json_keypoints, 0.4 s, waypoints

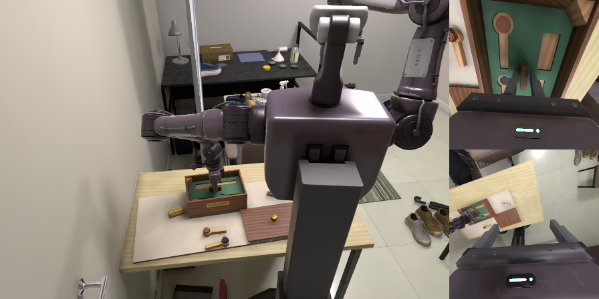R 476 -121 1457, 0 0 -100, 0 -100 0, 110. L 356 352 903, 0 0 -100, 97 25 0, 25. Base. Camera -655 174 1878, 80 10 -60, 10 -99 -3
{"right": {"points": [476.1, -121.1, 1576.8, 475.8, -56.5, 1456.7, 475.8, -186.5, 1457.0]}, "left": {"points": [356.4, 351.8, 1023.2, 378.1, 357.7, 903.2, 334.1, 346.2, 903.3]}, "base": [0.0, 0.0, 0.000]}

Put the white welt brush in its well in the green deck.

{"right": {"points": [475.7, -121.0, 1577.0, 475.5, -56.4, 1456.8, 475.5, -186.3, 1457.1]}, "left": {"points": [362.6, 313.6, 1062.5, 392.1, 319.2, 942.4, 332.8, 307.7, 942.5]}}
